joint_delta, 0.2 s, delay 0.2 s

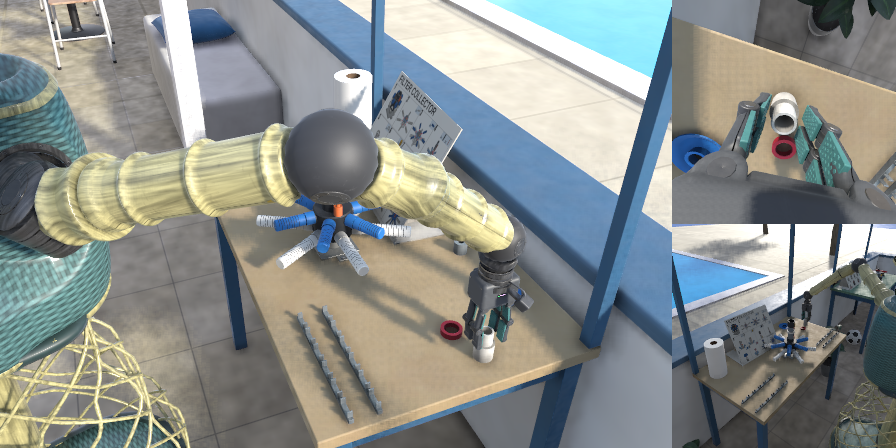R joints 130 52 10 88 -57 -49 -68, 720 -619 870, 0 0 -100, -96 27 0, 44. Torso joints 672. Base. Camera -61 -1192 1775, 48 67 -57, 80 -60 -2

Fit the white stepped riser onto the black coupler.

R488503507499492506504500 B500500500
